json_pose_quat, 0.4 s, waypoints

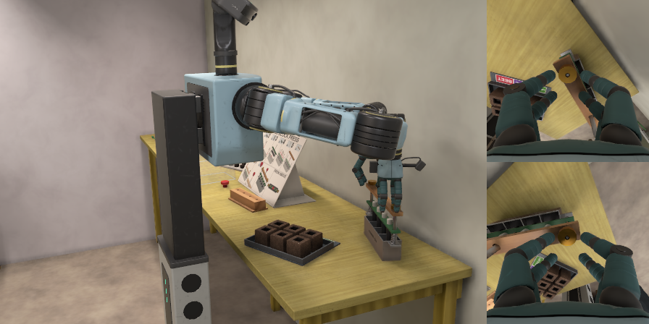R 432 -242 179, 0 0 -100, -50 -86 0, 36, tips 19 -26 131, 19 26 131, -19 25 131, -19 -25 131. L 517 -38 181, 0 0 -100, 69 -72 0, 35, tips 19 25 131, 19 -25 131, -19 -25 131, -19 25 131. Base. Camera -352 -1272 622, 32 92 -24, 94 -34 -4
{"right": {"position": [0.432, -0.242, 0.179], "rotation": [0.001, 0.966, -0.260, 0.002], "gripper": 0.036, "thumb": [0.019, -0.026, 0.131], "index": [0.019, 0.026, 0.131], "middle": [-0.019, 0.025, 0.131], "ring": [-0.019, -0.025, 0.131]}, "left": {"position": [0.517, -0.038, 0.181], "rotation": [0.000, 0.928, 0.374, 0.000], "gripper": 0.035, "thumb": [0.019, 0.025, 0.131], "index": [0.019, -0.025, 0.131], "middle": [-0.019, -0.025, 0.131], "ring": [-0.019, 0.025, 0.131]}, "base": [0.000, 0.000, 0.000]}

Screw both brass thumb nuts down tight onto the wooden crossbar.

{"right": {"position": [0.431, -0.243, 0.179], "rotation": [0.001, 0.979, -0.204, 0.002], "index": [0.019, 0.027, 0.131], "middle": [-0.019, 0.026, 0.131], "ring": [-0.019, -0.026, 0.131]}, "left": {"position": [0.518, -0.039, 0.180], "rotation": [0.000, 0.905, 0.426, 0.000], "middle": [-0.019, -0.025, 0.130], "ring": [-0.019, 0.026, 0.131]}}
